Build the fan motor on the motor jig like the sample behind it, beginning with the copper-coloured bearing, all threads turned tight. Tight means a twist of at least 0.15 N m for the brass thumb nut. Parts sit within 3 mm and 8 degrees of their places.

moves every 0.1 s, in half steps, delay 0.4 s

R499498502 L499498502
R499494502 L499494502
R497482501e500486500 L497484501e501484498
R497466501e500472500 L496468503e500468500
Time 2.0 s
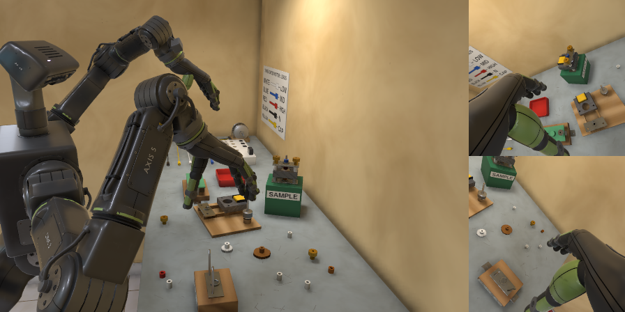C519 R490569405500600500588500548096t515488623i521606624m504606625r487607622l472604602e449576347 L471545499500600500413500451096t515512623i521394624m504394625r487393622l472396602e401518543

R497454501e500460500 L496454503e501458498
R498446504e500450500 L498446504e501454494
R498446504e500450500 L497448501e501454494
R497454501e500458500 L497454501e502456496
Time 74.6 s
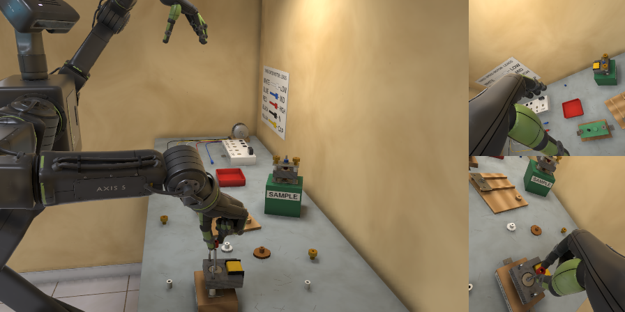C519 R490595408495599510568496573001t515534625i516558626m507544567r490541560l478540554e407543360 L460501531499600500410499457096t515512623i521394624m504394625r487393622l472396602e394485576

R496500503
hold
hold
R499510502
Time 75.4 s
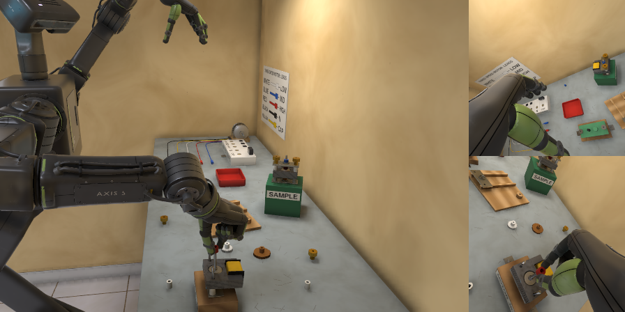C519 R490598408495599510568496573001t515534625i516558626m507544567r490541560l478540554e407543360 L460501531499600500410499457096t515512623i521394624m504394625r487393622l472396602e394485576

R497520501
R497508501
hold
hold
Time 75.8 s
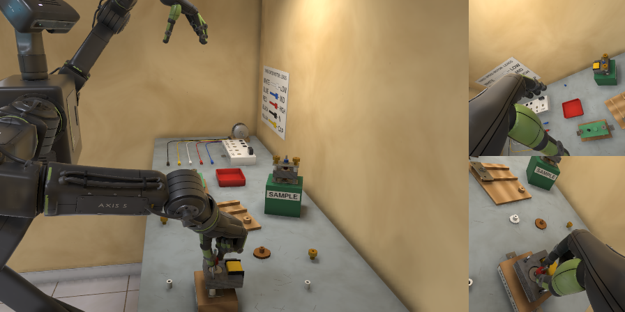C519 R490606408495599510568496573001t515534625i516558626m507544567r490541560l478540554e408544360 L460501531499600500410499457096t515512623i521394624m504394625r487393622l472396602e394485576

Rt500505499i501496499m500500501r500500501
Rt500502500i500499500m500500501r500500501
Rt500499500i500501500m500500499r500500499
Rt500497500i499503500m500500499r500500499
Rt500495499i499505499
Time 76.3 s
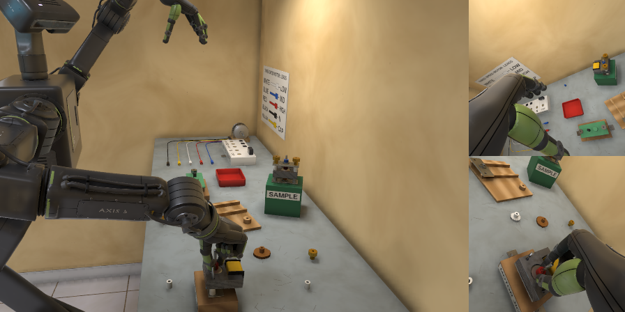C519 R490608408495599510568496573001t515534625i516558626m507544567r490541560l478540554e409544361 L460501531499600500410499457096t515512623i521394624m504394625r487393622l472396602e394485576

Rt500492499i499509499m500500502r500500502l500500502
Rt500494500i500506500m500499504r500499504
Rt500497500m500498504r500499504
Rm500499504r500500504l500500502
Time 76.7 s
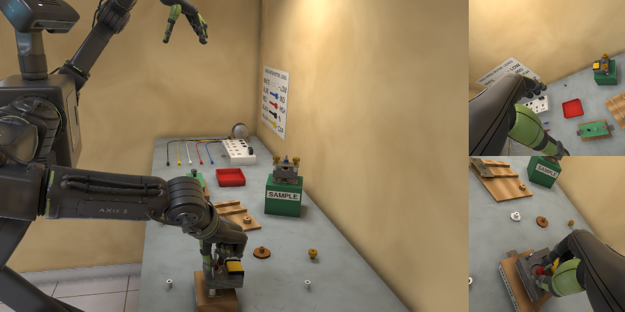C519 R490608408495599510568496573005t515532625i516560626m507544567r490541559l478541554e409544361 L460501531499600500410499457096t515512623i521394624m504394625r487393622l472396602e394485576

Rr500500502
Rr500500502l500500502
Rm499501501
Rt500501500m499501501
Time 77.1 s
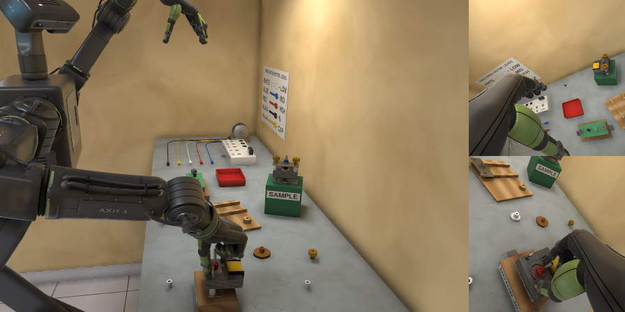C519 R490608408495599510568496573014t515526625i515567626m507542571r490540563l478540556e409544361 L460501531499600500410499457096t515512623i521394624m504394625r487393622l472396602e394485576

R496492503l501499502
R496468503m500501501
R494444503499502497500l501499501
R466442511497502496500
R431462521496500495500e438486488
R404500529494500494500
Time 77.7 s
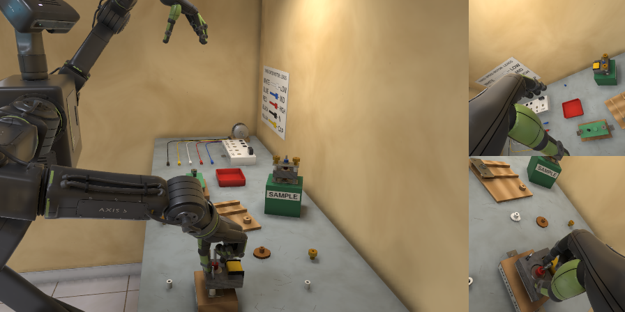C519 R490607408495599510568496573013t515527625i516567626m506543573r490540566l478540559e409544361 L460501531499600500410499457096t515512623i521394624m504394625r487393622l472396602e394485576

R396538532494502494500
R409572528494502494500
R431586521496500495500
R463576514497500496500
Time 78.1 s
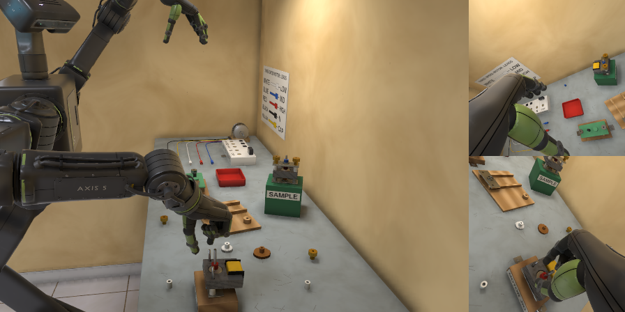C519 R481598411498600508568496573013t515527625i515567626m506544574r490540566l479539560e400541359 L460501531499600500410499457096t515512623i521394624m504394625r487393622l472396602e394485576

R484560507497500496500
R495534504
R499510502
hold
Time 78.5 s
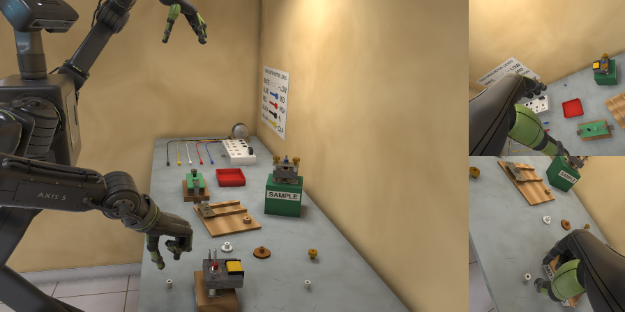C519 R463613415502600503569496573013t515527625i516567626m506544574r490540566l479539560e389536359 L459501531499600500410499457096t515512623i521394624m504394625r487393622l472396602e394484576

hold
R504508502t500499500
R509520500501500503500
R506526501
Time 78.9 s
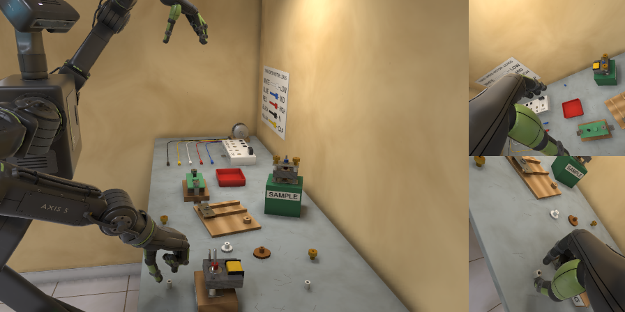C519 R463620416503600503569496573013t515527625i516567626m506544574r490540566l479539560e391536359 L460501531499600500410499457096t515512623i521394624m504394625r487393622l472396602e394484576

R502522501
R499512502
hold
hold
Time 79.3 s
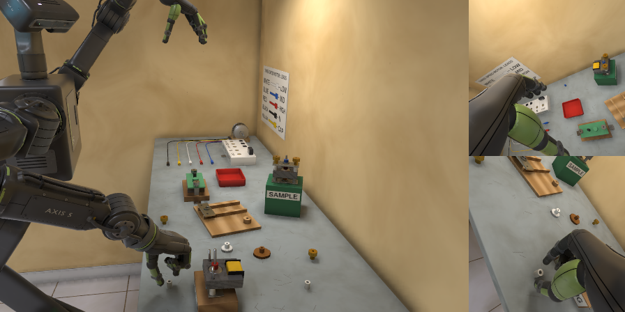C519 R464623416502600503569496573014t515526625i515567626m506544574r490540566l479539560e394537359 L460501531499600500410499457096t515512623i521394624m504394625r487393622l472396602e394484576

hold
R499498502t500506500i500494500
hold
Rt500506500i500494500
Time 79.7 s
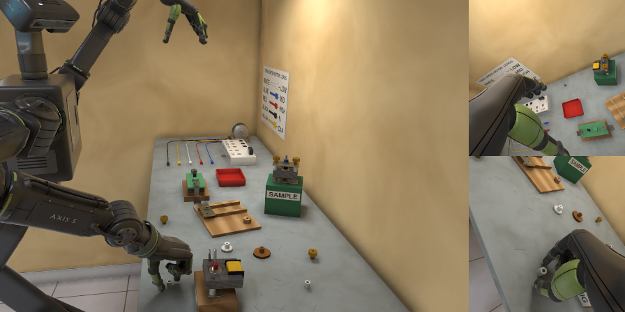C519 R464625416502600503569496573014t515526625i516567626m506544574r490540566l479539560e396538359 L460501531499600500410499457096t515512623i521394624m504394625r487393622l472396602e394484576

Rt500506500i500494500
Rt500505500i500494500
Rt500505500i501494500
Rt500502499i500497499
Rt501506498i501493498m500500499r500500499l500500499
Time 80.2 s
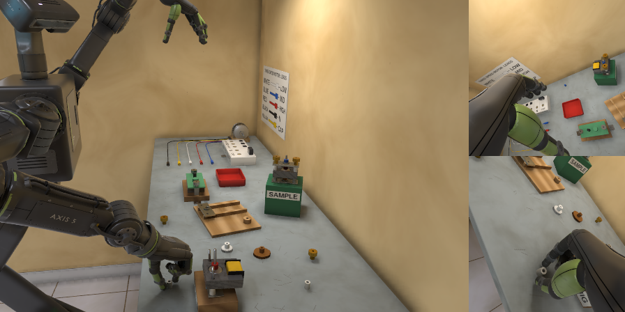C519 R464625416502600503569496573006t515532625i516562626m506544574r490540566l479539560e396538359 L460501531499600500410499457096t515512623i521394624m504394625r487393622l472396602e394484576

Rt501508497i501492497m500500497r500500497l500500497
hold
Rm500500497r500500497
Rm500500497r500500497l501500498
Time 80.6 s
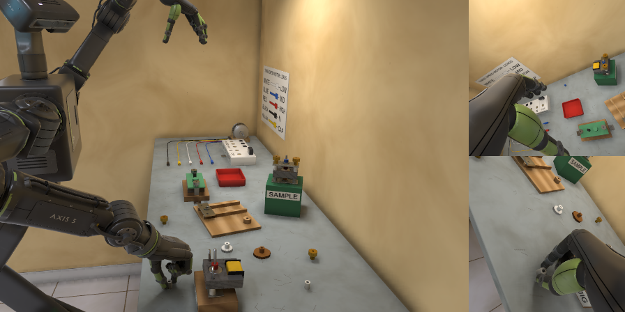C519 R464625416502600503569496573001t515535625i516558626m506544574r490540566l479539560e396538359 L460501531499600500410499457096t515512623i521394624m504394625r487393622l472396602e394484576

Rm500500497l501501498
R499492502
R500458500500502500500m500500497r500501498l500501498
R504420497500504500500e455492498
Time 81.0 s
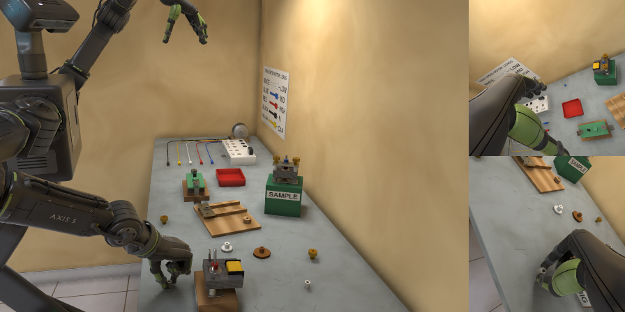C519 R464625416502600503569496573000t515535624i516557626m506544571r490540562l479539557e396538359 L460501531499600500410499457096t515512623i521394624m504394625r487393622l472396602e394484576

R519400490498510499500
R537396479500514500500m500500498r499501499l500500499
R561406463500516500500
R581424453500516500500
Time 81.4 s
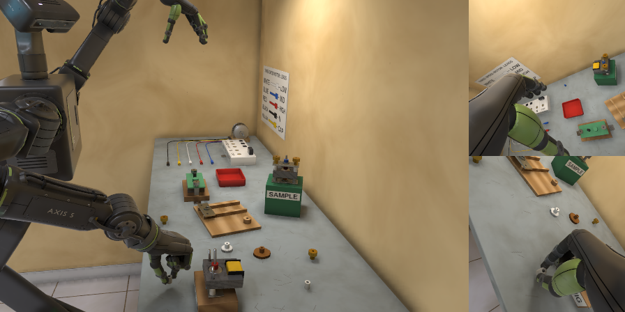C519 R464619415502600503569496572000t515535624i516557626m506544567r491540560l479540554e394537359 L460501531499600500410499457096t515512623i521394624m504394625r487393622l472396602e394484576

R587442450500514500500
R580462455500512500500
R550498471500510500500
R520530488
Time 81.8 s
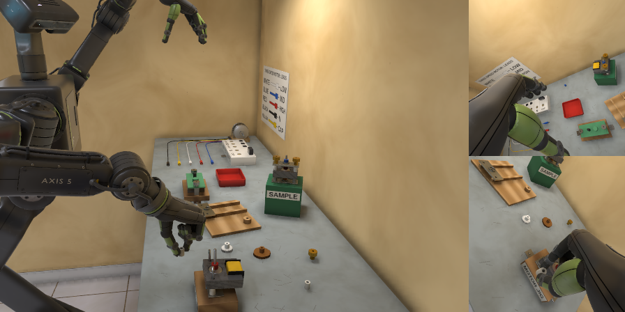C519 R474599409503600502576496564000t515535624i516557626m506544565r490541559l479541553e389537359 L459501531499600500410499457096t515512623i521394624m504394625r487393622l472396602e394485576

R501528498
R497510501
hold
hold
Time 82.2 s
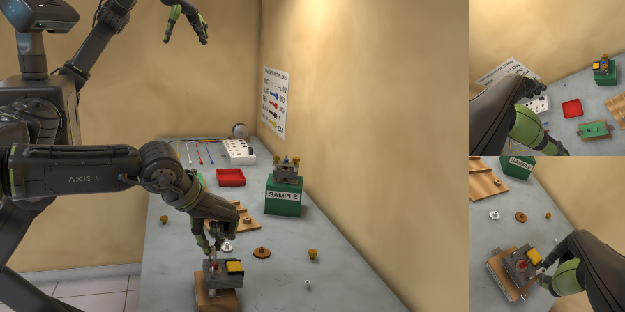C519 R489595401502600503582497558000t515535624i516557626m506544565r490541559l478541553e398540359 L460501531499600500410499457096t515512623i521394624m504394625r487393622l472396602e394485576

R497506501
R497514501
R497514501
R499510502
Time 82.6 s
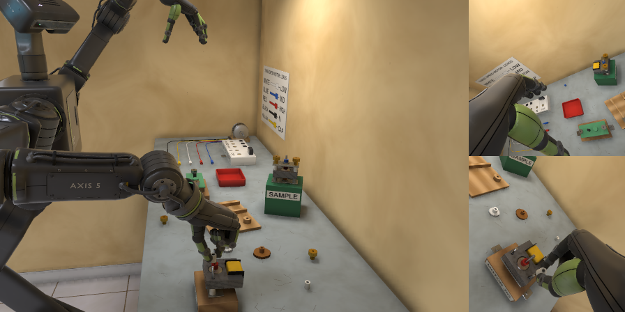C519 R489598401503600503582496558000t515535624i516557626m506544565r490541559l478541553e399540359 L460501531499600500410499457096t515512623i521394624m504394625r487393622l472396602e394485576

R499508502
R497508501
R497504501
hold
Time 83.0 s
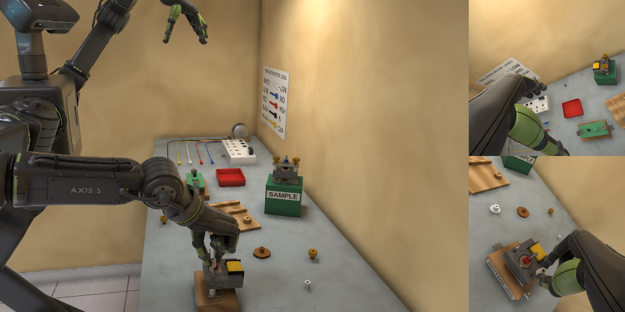C519 R489601401503600503582496558000t515535624i516557626m506544565r490541559l478541553e399540359 L460501531499600500410499457096t515512623i521394624m504394625r487393622l472396602e394485576

hold
R499508502
R500518500
R500522500
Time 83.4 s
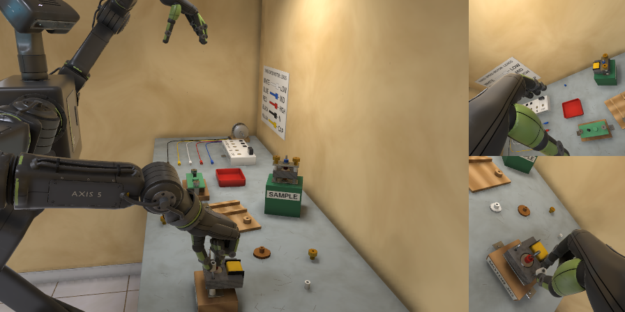C519 R489602401503600503582496558000t515535624i516557626m506544565r490541559l478541553e400540359 L460501531499600500410499457096t515512623i521394624m504394625r487393622l472396602e394485576

R499518502
R497512501
R499506502
hold
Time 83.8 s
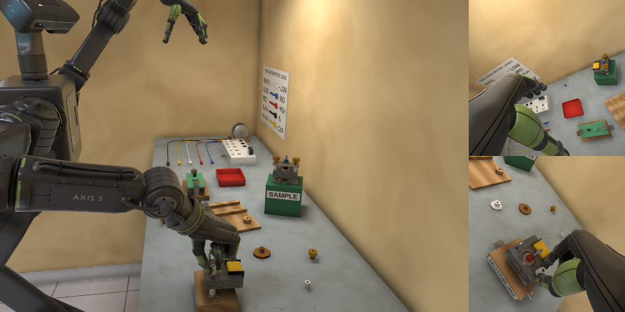C519 R489605401503600503581496558000t516535624i516557626m506544565r490541559l478541553e400540359 L460501531499600500410499457096t515512623i521394624m504394625r487393622l472396602e394485576

hold
hold
Rt500506499i501495499
Rt500502500i500498500
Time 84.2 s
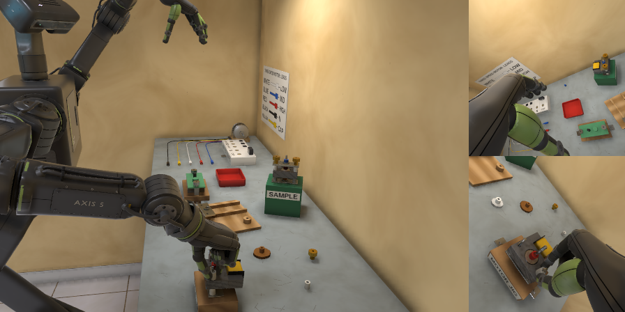C519 R489608401503600503582496558000t516535624i516557626m506544565r490541559l478541553e401540359 L460501531499600500410499457096t515512623i521394624m504394625r487393622l472396602e394485576

Rt500499500i500501500
Rt500497500i499503500
Rt500495499i499505499
Rt500492499i499509499m500499503r500500502l500499502
R497498501t500495500m500498504r500500504l501498503
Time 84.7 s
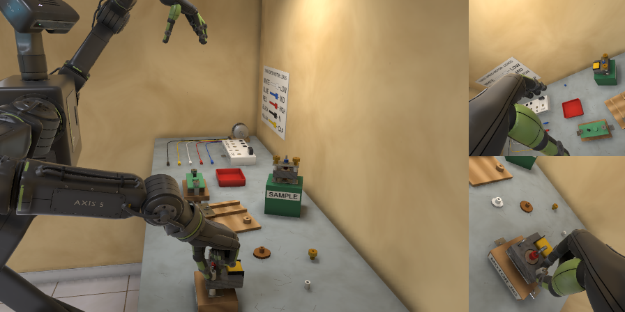C519 R489608401503600503582496558001t516534625i516557626m506544565r490541559l478541553e401540359 L460501531499600500410499457096t515512623i521394624m504394625r487393622l472396602e394485576

Ri500504500m500497505l501498503
Rm500499504r500500503l501499503
Rt500501500r500500502
Rr500500502l500500502
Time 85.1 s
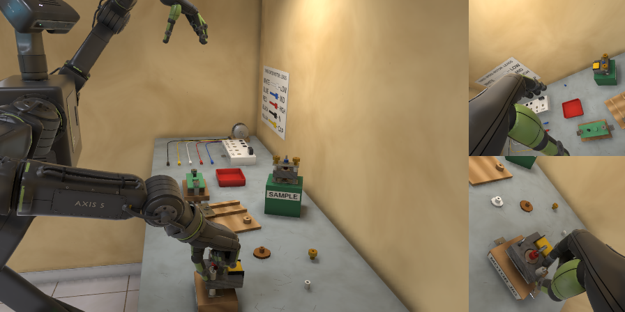C519 R489608400503600503582496558010t515528624i515564625m506544567r490541560l478540554e401541359 L460501531499600500410499457096t515512623i521394624m504394625r487393622l472396602e394485576

Rm500501502r500500502
Rl500500501
R501492503l500501501
R509464505m500501502r500499501
R522438510498502499500
R556444522498504499500
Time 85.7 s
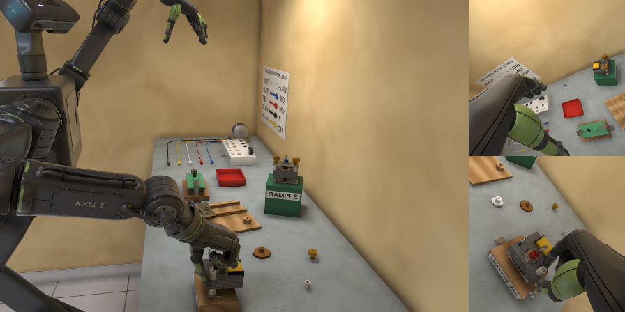C519 R489608400503600503582496558011t515528624i515566625m507542572r490541565l479538558e401540359 L460501531499600500410499457096t515512623i521394624m504394625r487393622l472396602e394485576

R587468532500504500500
R607486538500506500500
R609494538500506500500e601532536
R609496538499506497500e599528548
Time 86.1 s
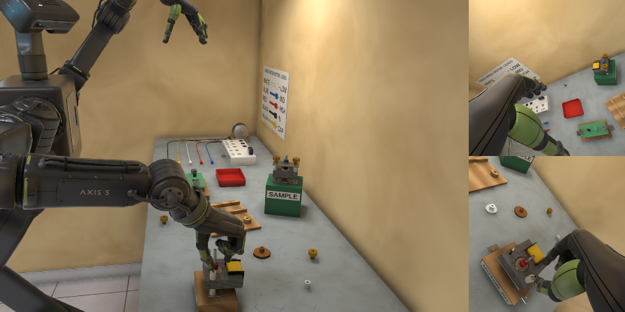C519 R493600402503600502582496557012t515528624i515566625m507543574r490540566l478539559e402541359 L460501531499600500410499457096t515512623i521394624m504394625r487393622l472396602e394485576

R607498538499506497500e599520557
R597518535498506499500e587526562
R588538530497506496500e575528562
R562570520499506497500e554528551
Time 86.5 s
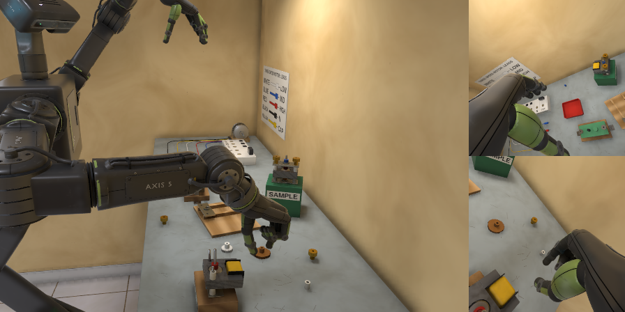C519 R516597409502600503584497554012t515528624i515566625m507543574r490540566l478539559e422548365 L460501531499600500410499457096t515512623i521394624m504394625r487393622l472396602e394485576

R534584512499506497500e529534534
R512576502e516530520
R500556500
R497530501
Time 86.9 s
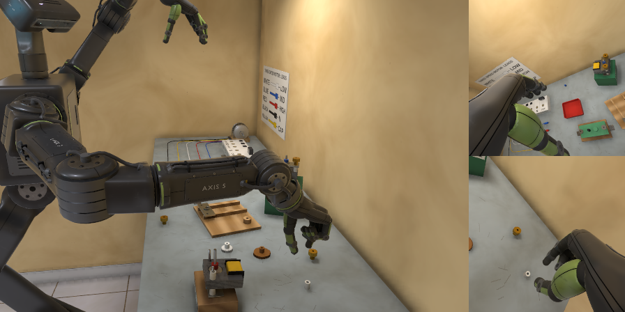C519 R536604417503600502586496550012t515528624i515566625m507543574r490540566l478539559e441553378 L460501531499600500410499457096t515512623i521394624m504394625r487393622l472396602e394484576

R497508501
hold
R497496501500502500500
hold
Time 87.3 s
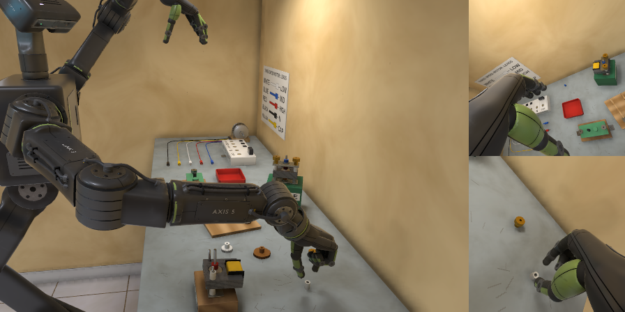C519 R539619417503600502587496548012t515528624i515566625m507543574r490540566l478539559e446559384 L460501531499600500410499457096t515512623i521394624m504394625r487393622l472396602e394484576

hold
R498508499t500498500i500501500
R498520499498498499500
R498526499
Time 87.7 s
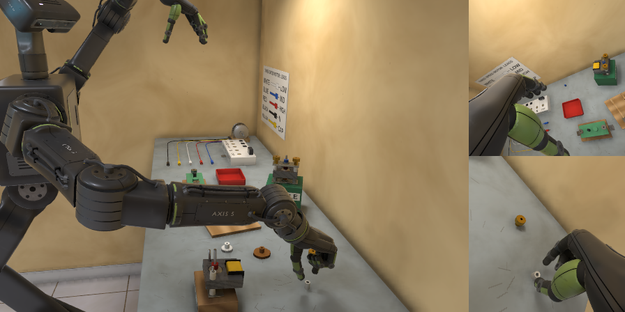C519 R540619417504600502588496548012t515528624i515566625m507543574r490540566l478539559e446560384 L460501531499600500410499457096t515512623i521394624m504394625r487393622l472396602e394484576

R497522501
R497512501
hold
hold
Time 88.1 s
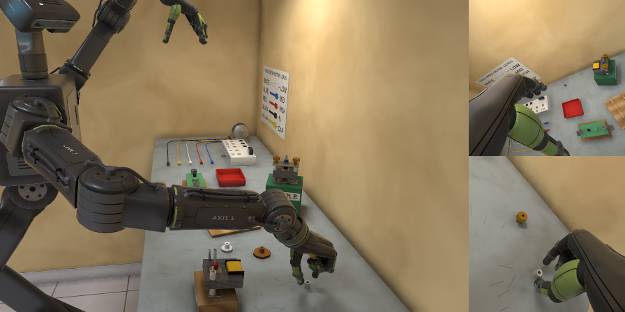C519 R540622417504600501587496548014t515526624i516567625m507543574r490540566l478539559e446561384 L460501531499600500410499457096t515512623i521394624m504394625r487393622l472396602e394484576

hold
Rt500506500i500496500
hold
Ri500496500
Rt500505500i500496500
Rt500504500i500496500
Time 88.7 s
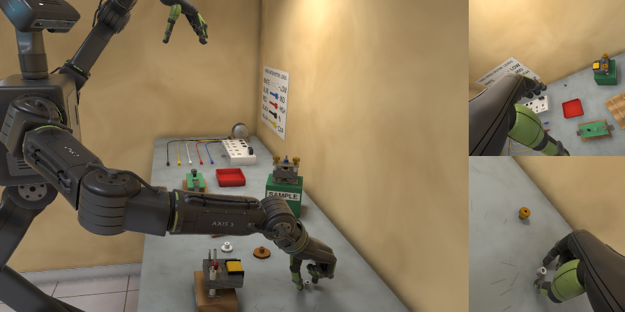C519 R540625417504600501587496548014t515526624i516567625m507543574r490540566l478539559e446562385 L460501531499600500410499457096t515512623i521394624m504394625r487393622l472396602e394484576

Rt499504500i500495500
Rt499504500i500495500
Rt500505500i501495500
Rt501504499i501497499m500500499
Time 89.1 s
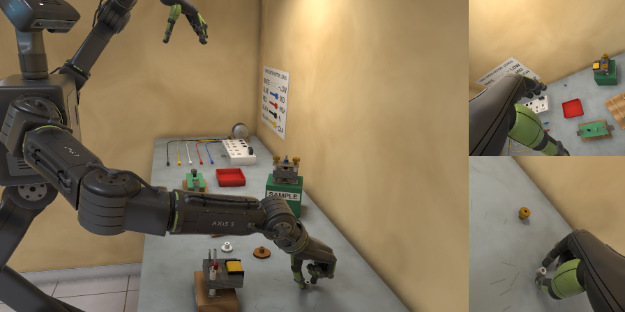C519 R540625417504600501587496548006t515532624i516562625m507543574r490540566l478539559e446562385 L460501531499600500410499457096t515512623i521394624m504394625r487393622l472396602e394484576

Rt501507497i501494497m500500497r500500497l501500498
Rt501506497
Rt501509498i501491498m500500497r500500497l501500497
Rm500500497r500500497
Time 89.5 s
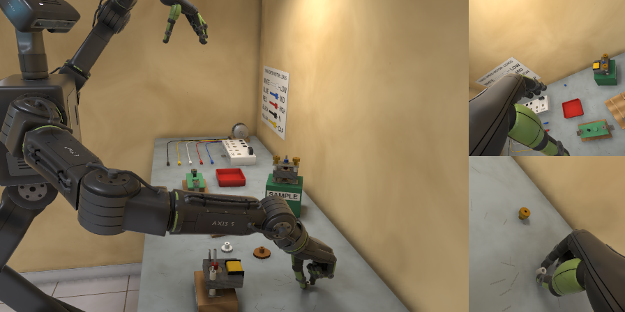C519 R540625417504600501587496548001t515535625i516559626m507543574r490540566l478539559e446562385 L460501531499600500410499457096t515512623i521394624m504394625r487393622l472396602e394484576

Rm500500497l500500498
Rm500500497r500500497l500500498
R496478503500498500500
R493444501500494500500m500500497r500501498l500501498
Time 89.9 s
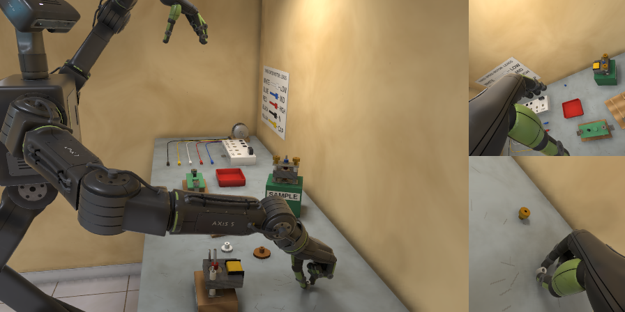C519 R540625417504600501587496548000t515536624i516558625m507544571r490540563l479539557e446562385 L460501531499600500410499457096t515512623i521394624m504394625r487393622l472396602e394484576

R479414500500488500500
R454404500500482500500
R429412500500476500500m500501499r500501499
R407432499500474500500
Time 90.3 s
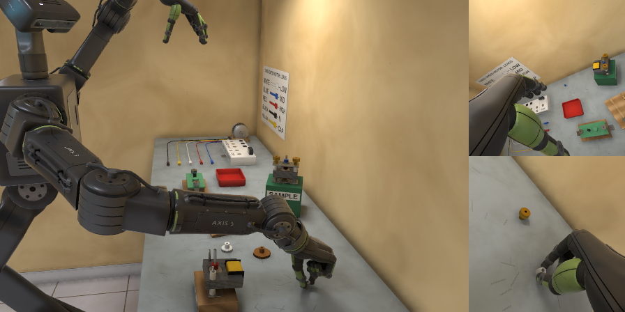C519 R540624417504600501587496549000t515536625i516558626m507544568r490540560l479540555e446562385 L460501531499600500410499457096t515512623i521394624m504394625r487393622l472396602e394484576

R394450498502472501500
R389458498501470503500
R389460498501470503500
R388462500501472503500
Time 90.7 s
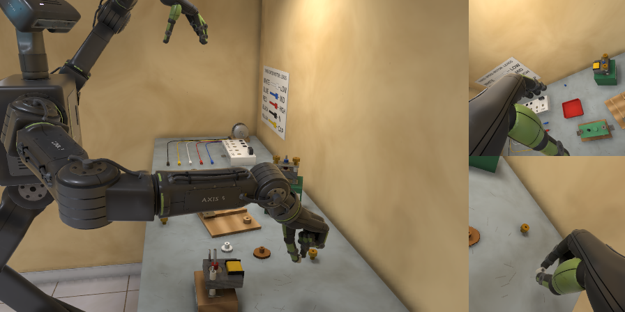C519 R531606417504600502580496559000t515536625i516558626m507544566r490541559l479541553e440555377 L460501531499600500410499457096t515512623i521394624m504394625r487393622l472396602e394484576

R391468499502474501500
R394484498502478501500
R416506499501484503500
R454530500501490503500
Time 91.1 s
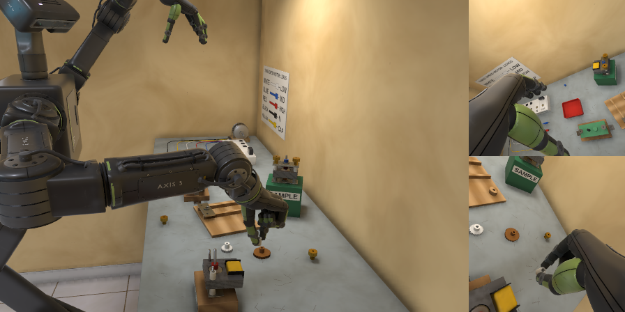C519 R509596416503600502566496575000t515536625i516558626m507545565r490541558l479541553e424549366 L460501531499600500410499457096t515512623i521394624m504394625r487393622l472396602e394484576

R486534501
R496518503500498500500
hold
hold
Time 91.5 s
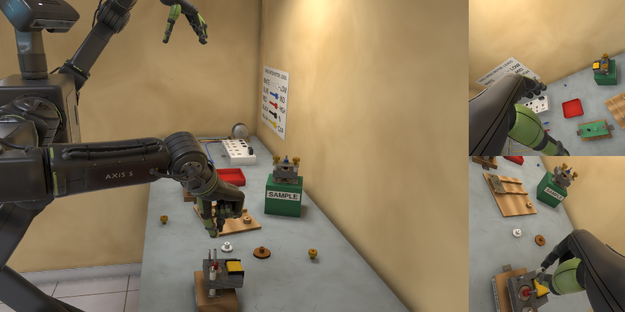C519 R488593415503600503554496584000t515536625i516558626m507545565r490541558l479541553e408542361 L459501531499600500410499457096t515512623i521394624m504394625r487393622l472396602e394484576

hold
R497502501
R499510502
R499512502
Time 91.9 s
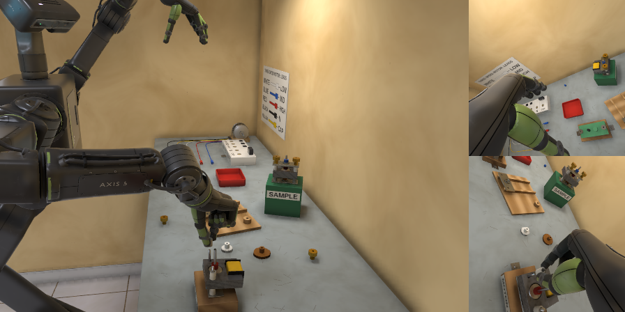C519 R486598415503600503552496586000t515536625i516558626m507545565r490541558l479541553e407542360 L460501531499600500410499457096t515512623i521394624m504394625r487393622l472396602e394484576

R499510502
R497508501
R497508501
R497504501
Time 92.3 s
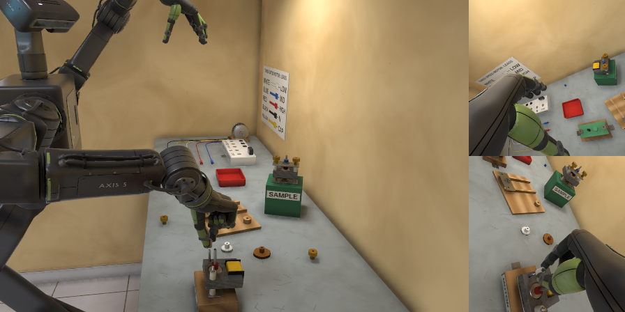C519 R486599415503600503552496586000t515536625i516558626m507545565r490541558l479541553e408542360 L460501531499600500410499457096t515512623i521394624m504394625r487393622l472396602e394484576

hold
hold
R499510502
R500520500
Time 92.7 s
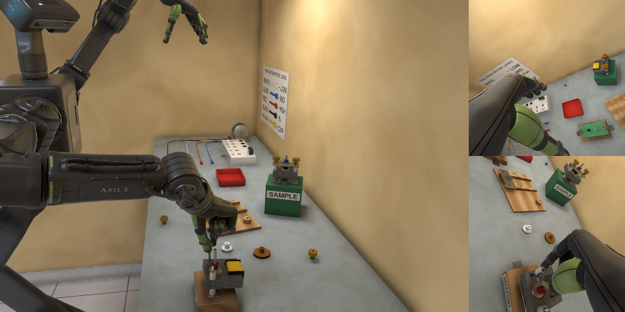C519 R486601415503600503552496586000t516536625i516558626m507545565r490541558l479541553e408542360 L460501531499600500410499457096t515512623i521394624m504394625r487393622l472396602e394484576

R500522500
R500518500
R499512502
R499506502500500500500t498508497r500501500
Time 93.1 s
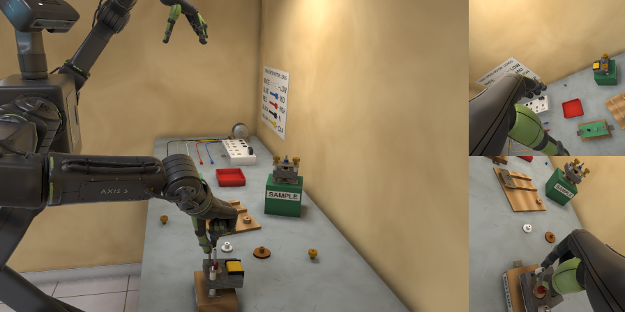C519 R486603415503600503552496586000t516537625i516558626m507545565r490541558l479541553e408542361 L460501531499600500410499457096t515512623i521394624m504394625r487393622l472396602e394484576

hold
hold
hold
Rt500506498i501493498
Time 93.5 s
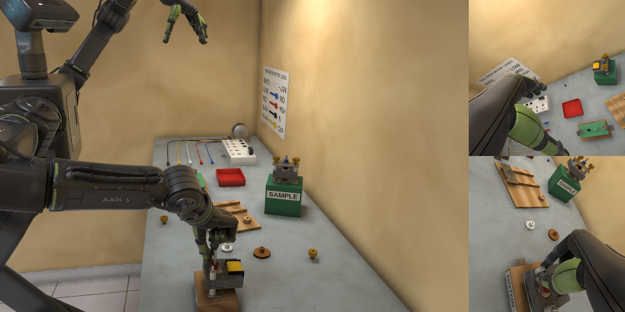C519 R486607415502600503552496586000t516536625i516558626m507545565r490541558l479541553e409543361 L460501531499600500410499457096t515512623i521394624m504394625r487393622l472396602e394484576

Rt500502499i500498499
Rt500499500i500501500
Rt500497500i500503500
Rt500495500i500505500
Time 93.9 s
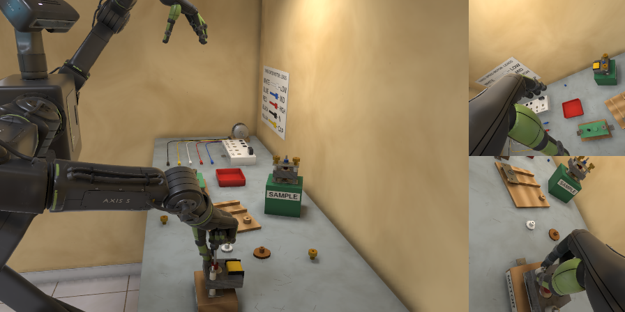C519 R486607415502600503551496586000t516536625i516558626m507545565r490542558l479541553e409543361 L460501531499600500410499457096t515512623i521394624m504394625r487393622l472396602e394484576

R497498501t499491500i499509499m500499503r500500502l500499502
Rt499494500i499506500m500499504r499500503l501498503
Ri499503500m500500503r500498506l501498503
Rm500500502l501499503
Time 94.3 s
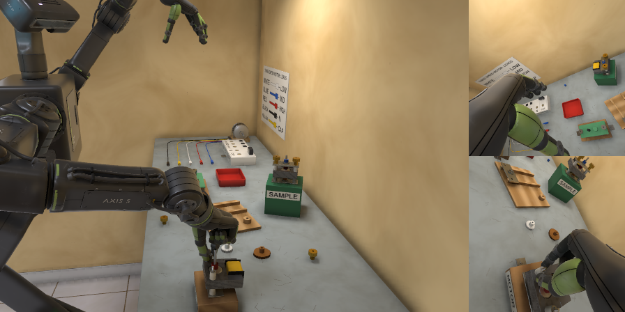C519 R487607415502600503552496586002t516535625i516560626m507545565r490542558l479541553e409543361 L460501531499600500410499457096t515512623i521394624m504394625r487393622l472396602e394484576

Rm499500502l500500502
Rr500500502
Rm500500502l500500501
Rm500500502l500500501
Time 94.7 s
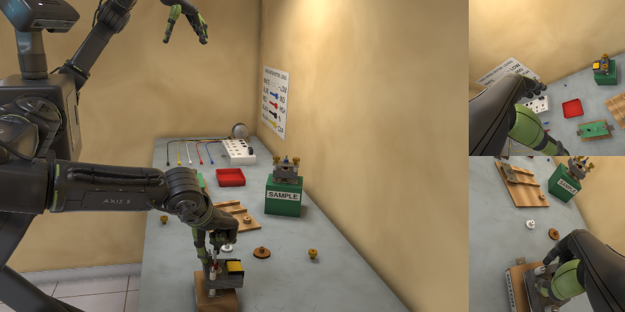C519 R487607415502600503551496586013t515527625i515567626m507544569r490541562l479539556e409543361 L460501531499600500410499457096t515512623i521394624m504394625r487393622l472396602e394484576

R499494502m500500502
R497472501m500500502l500501501
R496450507m500500502
R493450537500492500500m500500502
R490466572500484500500
